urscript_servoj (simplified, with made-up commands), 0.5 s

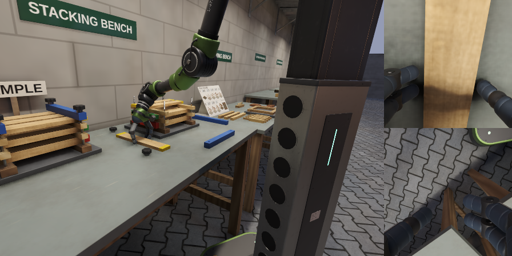R joints 40 -11 128 -31 -90 -133, 295 -475 257, 0 0 -100, 9 100 0, 34, tips 0 -26 146, 12 25 147, -12 25 147. L joints 20 12 61 -39 -84 -71, 450 425 19, 0 0 -100, -52 86 0, 64, tips 0 41 146, 12 -40 146, -12 -40 146. Torso joints 816. Base. Camera -494 616 354, 86 -42 -28, -43 -90 4
right: servoj([0.7034, -0.2001, 2.2309, -0.5477, -1.5781, -2.3198])
right: rq_move(186)
right: set_thumb([0.000, -0.026, 0.146])
right: set_index([0.012, 0.025, 0.147])
right: set_middle([-0.012, 0.025, 0.147])
left: servoj([0.3407, 0.2063, 1.0698, -0.6833, -1.4710, -1.2312])
left: rq_move(125)
left: set_thumb([0.000, 0.041, 0.146])
left: set_index([0.012, -0.040, 0.146])
left: set_middle([-0.012, -0.040, 0.146])
set_torso([0.816])
set_base([0.000, 0.000, 0.0000])

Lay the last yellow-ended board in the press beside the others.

right: rq_move(185)
right: set_thumb([0.000, -0.027, 0.146])
right: set_middle([-0.012, 0.025, 0.146])
left: servoj([0.3373, 0.2097, 1.0518, -0.6882, -1.4646, -1.2083])
left: rq_move(154)
left: set_thumb([0.000, 0.037, 0.146])
left: set_index([0.012, -0.030, 0.146])
left: set_middle([-0.012, -0.031, 0.146])
